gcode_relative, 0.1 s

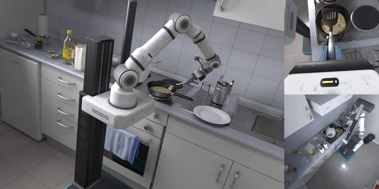R 223 478 169, -57 -3 -82, -4 100 -1, 22. Base. Camera 824 -1053 771, -47 77 -42, 80 58 16

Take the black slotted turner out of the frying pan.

G91 G1 X-3.4 Y17.0 Z7.6 A0.0 B1.6 C-1.7 S0.0
